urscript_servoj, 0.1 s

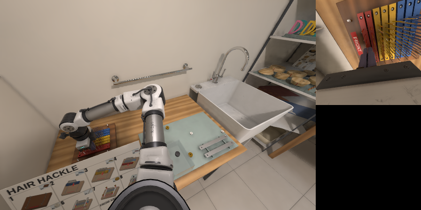R joints 15 100 -102 111 95 -75 -5, 601 292 845, 0 0 -100, 99 16 0, 2. Torso joints 619. Base. Camera 253 -15 1418, 74 -14 -66, -18 -98 0
servoj([0.2624, 1.7465, -1.7755, 1.9410, 1.6614, -1.3176, -0.0854])
rq_move(251)
set_torso([0.619])
set_base([0.000, 0.000, 0.0000])

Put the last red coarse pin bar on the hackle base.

servoj([0.2606, 1.7398, -1.7824, 1.9397, 1.6525, -1.3130, -0.0839])
rq_move(255)
